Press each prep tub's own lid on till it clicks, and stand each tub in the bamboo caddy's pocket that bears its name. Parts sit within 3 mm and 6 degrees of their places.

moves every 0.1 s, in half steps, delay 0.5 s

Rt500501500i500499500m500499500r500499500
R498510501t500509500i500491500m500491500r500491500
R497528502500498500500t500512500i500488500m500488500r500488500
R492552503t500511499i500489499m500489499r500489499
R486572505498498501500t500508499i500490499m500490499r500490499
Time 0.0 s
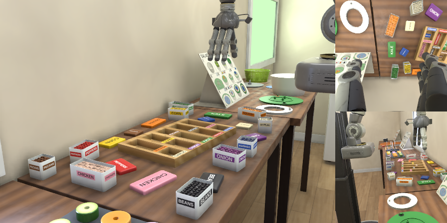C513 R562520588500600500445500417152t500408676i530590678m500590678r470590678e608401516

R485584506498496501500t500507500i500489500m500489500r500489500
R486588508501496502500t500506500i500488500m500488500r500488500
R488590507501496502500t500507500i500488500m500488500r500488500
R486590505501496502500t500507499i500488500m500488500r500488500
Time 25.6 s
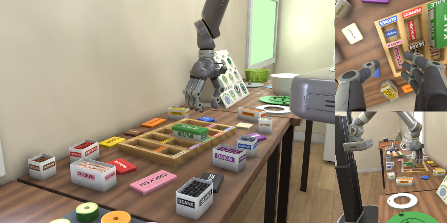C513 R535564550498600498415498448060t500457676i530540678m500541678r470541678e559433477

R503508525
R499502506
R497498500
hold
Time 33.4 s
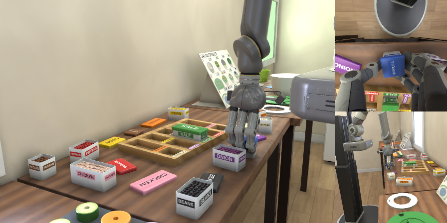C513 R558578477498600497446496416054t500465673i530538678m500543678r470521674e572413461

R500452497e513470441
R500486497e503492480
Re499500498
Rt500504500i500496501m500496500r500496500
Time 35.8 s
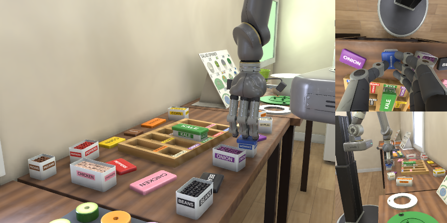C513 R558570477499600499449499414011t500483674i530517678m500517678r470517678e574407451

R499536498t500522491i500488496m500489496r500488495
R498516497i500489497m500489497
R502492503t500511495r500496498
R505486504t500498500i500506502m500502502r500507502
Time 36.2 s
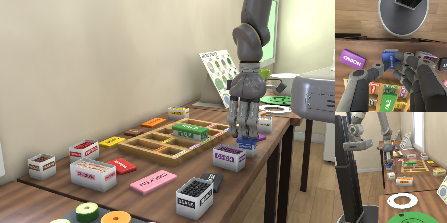C513 R558570477499600499449499414011t500483673i530517677m500517677r470517678e574407451

Rt500477506i500522505m500516503r500524505
Rt500464507i500530505m500525503r500529505
Rt500466505i500526502m500524502r500527502
R498500501t500478502r500516501
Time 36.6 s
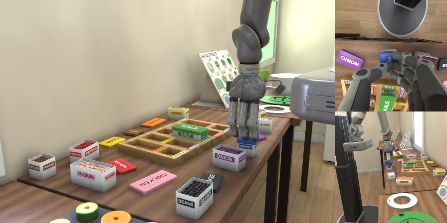C513 R558571477500600498450498414000t500495669i530509673m500513674r470506674e574408451

Ri500507500
hold
R500504500
R500516500498500501500
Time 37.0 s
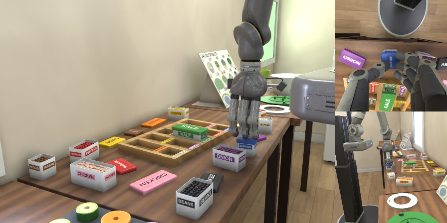C513 R558569477499600498450498413034t500473675i530530678m500531678r470528678e576407450

R500528500
R500522500498500501500
R500508500498500501500
hold
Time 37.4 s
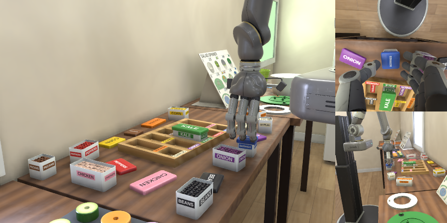C513 R558569477499600498450498413059t500458676i530540678m500540678r470540678e575407450

Rt500504500i500496500m500496500r500495500
Rt500512500i500488500m500488500r500487500
Rt500512500i500488500m500488500
R503500500t500501500i500494500m500499500r500499500
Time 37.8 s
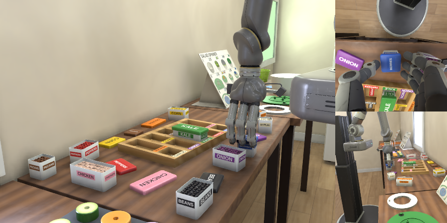C513 R558573477498600497450497414059t500458676i530540678m500541678r470540678e574409455

Rt500516495i500495498m500492497r500495497
Rt500532488i500487495m500484495r500487495
Rt500543481i500480493m500476493r500479493
Ri500478493m500474492r500485495
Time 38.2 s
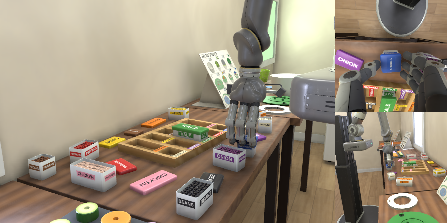C513 R558573477498600497450496414053t500461676i530537678m500537678r470535679e575409455

Rt500539483i500473492m500469491r500491498
Ri500472492m500467491r500497500
hold
R499498498
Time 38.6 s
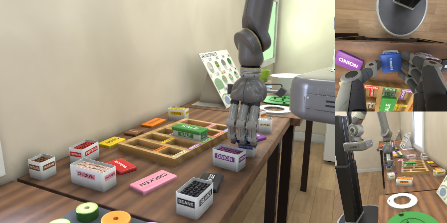C513 R558573477498600497450496414050t500464675i530534678m500537678r470529677e575409456

R499482498
R498460504
R497438517e523470443
R492426533500502500500
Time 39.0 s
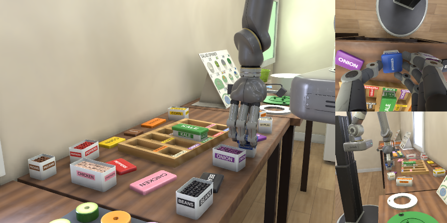C513 R558573477498600497450496414049t500467674i530536678m500539678r470520675e575409456

R484434556499504498500
R479450580499508498500
R477470594500508500500
R477486597500508500500
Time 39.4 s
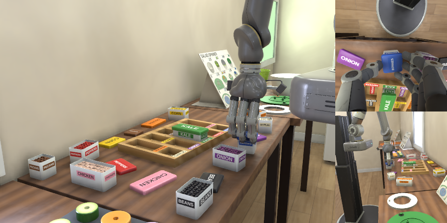C513 R558569477498600497450496414049t500467674i530536678m500539678r470520675e577407451

R477496597500508500500t500538484i500472491m500467490r500498500
R477500597502508499500
R478506595502508499500
R479512590501506502500
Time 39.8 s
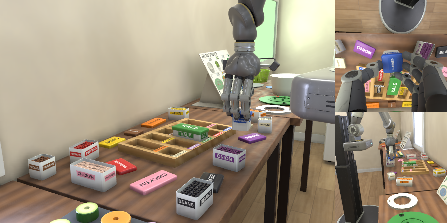C513 R554554492498600497446496416049t500467674i530536678m500539678r470520675e580404446

R484518569501506502500
R489522545
R494514522
hold
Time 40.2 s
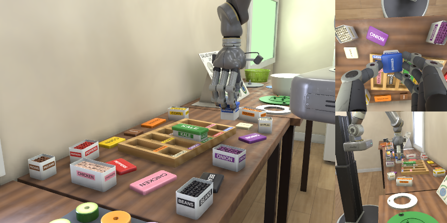C513 R549553514498600497441496419049t500467674i530536678m500539678r470521676e574410458

hold
hold
hold
hold
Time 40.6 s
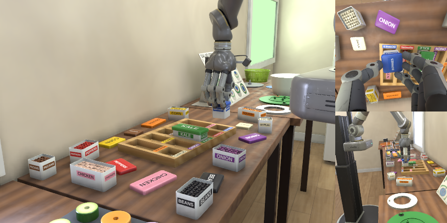C513 R546557527498600496438496421049t500467674i530536678m500539678r470521676e571417466

hold
R497498500
Ri500471491r500499500
hold
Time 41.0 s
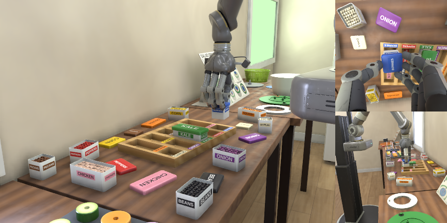C513 R546557527498600497438496421049t500467674i530536678m500539678r470521676e571416466

hold
R501500502500508500500
R502500503500516500500
R502498506500518500500
R504498505500516500500
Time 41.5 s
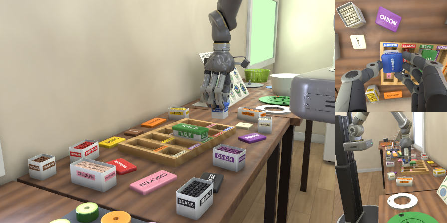C513 R545557527498600497438496421049t500467674i530536678m500539678r470521676e571416466

R501500502
R500500500500502500500e490502497
Re492502496
hold
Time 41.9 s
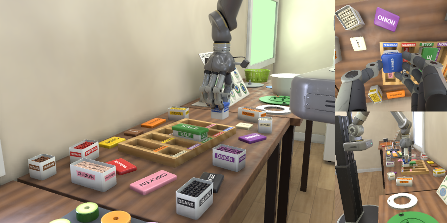C513 R546557528497600497431496427049t500467674i530536678m500539678r470521676e570417466

Rr500500501
hold
R500514500
R500538500
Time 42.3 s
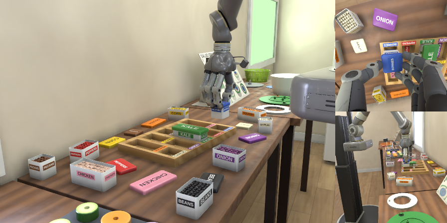C513 R546557528497600497429496430049t500467674i530536678m500539678r470521676e569417465

R500550500
R501546502
R502538499m500466489r500499500
R502536499
R500526500t500520494i500485496m500482496
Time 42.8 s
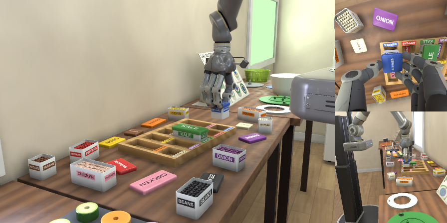C513 R546558528497600497429496430049t500467674i530536678m500539678r470521677e569418466

Rt500499500i500499500m500499500r500501500
Rt500498500i500501500m500501500r500502500
Rt500498500i500502500m500502500r500503500
Rt500497500i500503500m500503500r500505500
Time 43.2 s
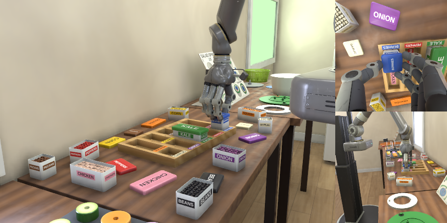C513 R546569528497600497429496430049t500467674i530536678m500539678r470521677e567423471

Rt500494500i500506500m500505500r500512501
Rt500493501i500505500m500505500r500520501
R500500500t500495501i500501500m500501500r500521501
Rm500497500r500512501
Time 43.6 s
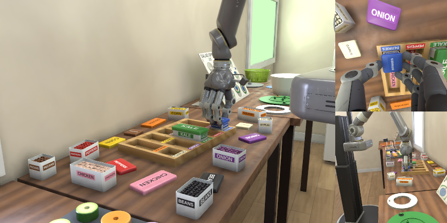C513 R546572528497600497429496430054t500464675i530537678m500541678r470522676e566424473

R500500500m500495500r500502501
hold
Rr500497500
hold
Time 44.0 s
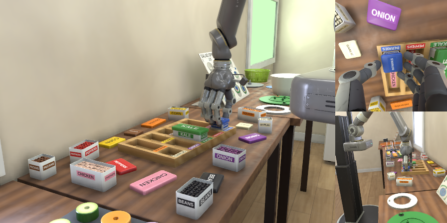C513 R546572528497600497429496430064t500459675i530542678m500546678r470537677e566424473

hold
R500500500r500499500
hold
hold
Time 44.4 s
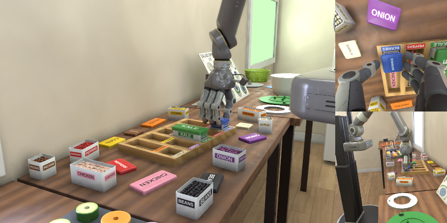C513 R546572528497600497429496430061t500458675i530541678m500542678r470542678e566424473

R503500500
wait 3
R497482500
R488464501500498500500
R458460501500494500500
R425468503500492500500
R401482503500490497500
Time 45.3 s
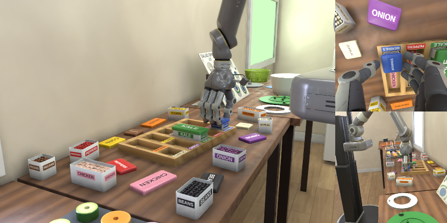C513 R546572528497600497429496430061t500458675i530541678m500542678r470541678e566424473

R392496502500488497500e444528491
R391502503500486500500e444532494
R394500504501488502500e452534498
R394500504501488502500
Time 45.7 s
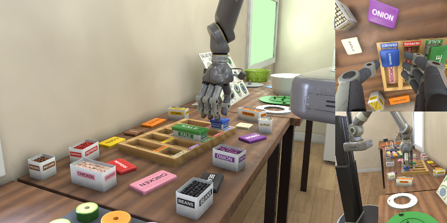C513 R542566529497600497430496429061t500458675i530541678m500542678r470541678e566422470

R391500500501488502500
R390500502502488499500
R391502503502488499500
R394506504501486502500
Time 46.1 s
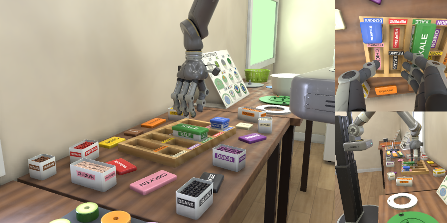C513 R516564529499600497438497422061t500458675i530541678m500542678r470541678e552429468

R401512503501488502500
R422518502501492502500
R446524500501494502500
R475516503
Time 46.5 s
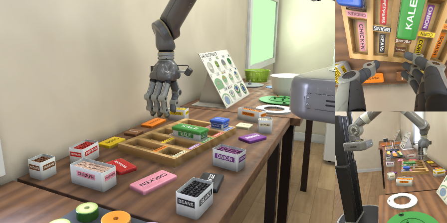C513 R492564530500600498445498416061t500458675i530541678m500542678r470541678e542440468

R494504502
R501498502
hold
R500504500
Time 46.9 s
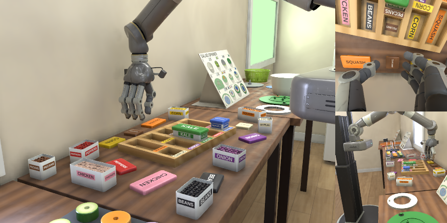C513 R472567530500600498452498412061t500458675i530541678m500542678r470541678e534454470

R500520500
R501540502
R501554502500498500500
R500558500
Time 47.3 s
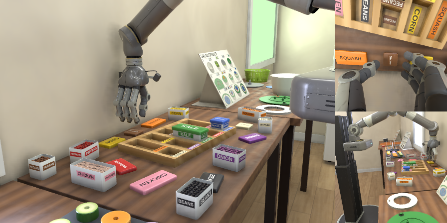C513 R470568531499600498453498412061t500458675i530541678m500542678r470541678e533455470

R499546498e488528501
R500530500t500504501i500496500m500495500r500496500
R500516500t500512501i500488500m500487500r500488500
R502512499i500488500r500488500
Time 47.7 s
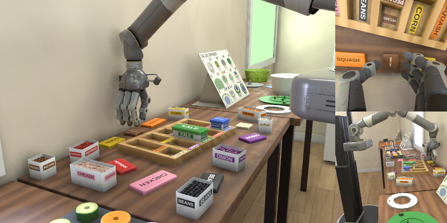C513 R470575531500600498453498412061t500458675i530541678m500542678r470541678e532459472

R499512496t500508500i500494500m500494500r500494500
Rt500503499i500503500m500499499r500501500
Rt500505498i500504500r500501499
hold
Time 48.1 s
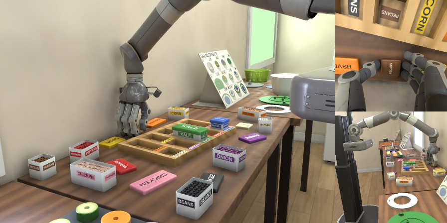C513 R470583531500600499453499412057t500459676i530539678m500539679r470539678e531464472

R499510496
R499494496t500507499i500499500m500497500r500498500
R497474492
R495440486m500496499
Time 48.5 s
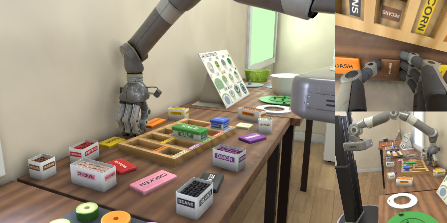C513 R470583531500600500453500412052t500460677i530533678m500535679r470535679e530463471

R493418473t500504499m500495499r500497499
R482422451r500496499
R470438428
R460460412
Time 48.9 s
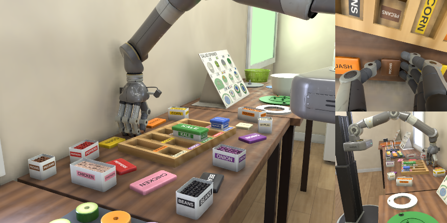C513 R470582530500600499453499412051t500461676i530533678m500536679r470536678e531462471

R457478405
R455492404e478486439
R450498405e475496442
R450500405e478500449
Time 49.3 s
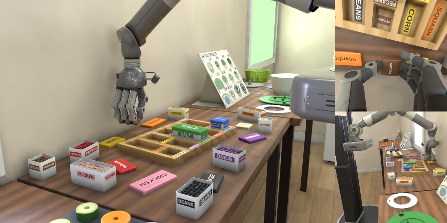C513 R467566522499600498453498412051t500462676i530533678m500536678r470535678e532449463

R449500406502500499500e477504452
R445500409e477508452
R444500407e476514453
R443500408
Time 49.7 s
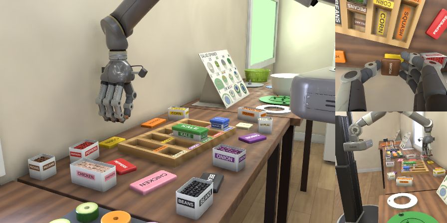C513 R458561504499600498453498412051t500461676i530533678m500536678r470535678e529445454

R442500411
R439500413
R437502415
R437506415
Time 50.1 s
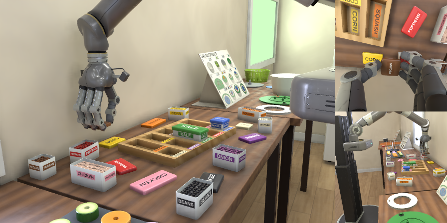C513 R447561483500600499453499412051t500461676i530533678m500536678r470535678e524446443

R439510421
R451518439
R466524460500500500500
R485516483
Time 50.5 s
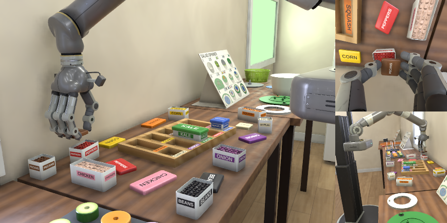C513 R431561460500600499453499412051t500461676i530533678m500536678r470535678e517454431

hold
hold
R499500498
hold
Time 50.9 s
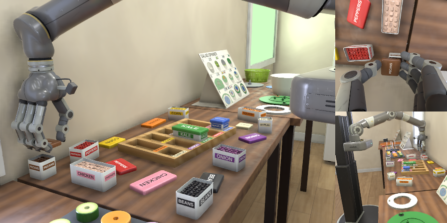C513 R420565445500600500453500412051t500461676i530533678m500536678r470535678e511467425

R500508500
R500520503
R500530503501498502500
R500528503
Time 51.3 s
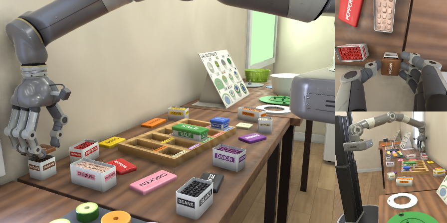C513 R418566443500600499453500412051t500461676i530533678m500536678r470535678e511468425

R501520502498500501500
R502514503495500504500
R502512503494500502500
hold
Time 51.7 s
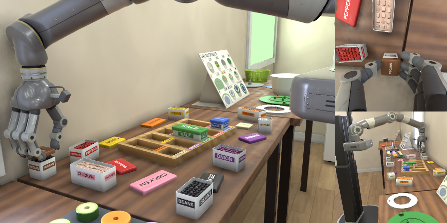C513 R418568443500600499453500412051t500461676i530533678m500536678r470535678e511470426

hold
R500506500500500500500
hold
Rt500515497i500495499m500490498r500492499
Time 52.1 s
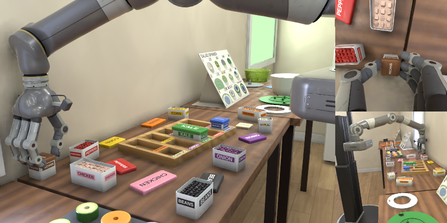C513 R418572443498600498454498411051t500461676i530533678m500536678r470535678e510471426

Rt500529492i500487497m500482496r500485497
R503504500t500542483i500480494m500475493r500477494
Rm500473492r500477493
R500512497t500541482i500489496m500470491r500474492
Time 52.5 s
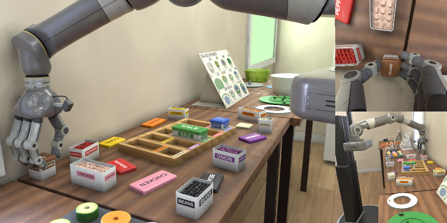C513 R418573444498600497454496411052t500461676i530533678m500536678r470535678e510471427

R500528497t500539483i500496499m500468491r500473492
R500534497t500538484r500472492
R500532497t500539483m500470492r500473493
hold
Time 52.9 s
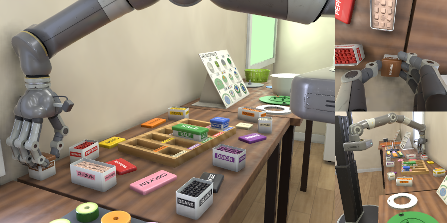C513 R418573444498600497454496411049t500465675i530521675m500537678r470535678e511471427

hold
R500518497
R502502496
R503480498
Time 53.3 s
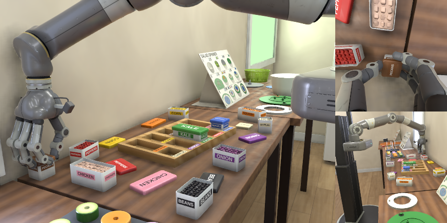C513 R418574444497600497454496411049t500467674i530512672m500539678r470536678e510471428

R506454501500504497500
R511422512500514500500e511450492
R518410521500522500500
R525428527500530500500
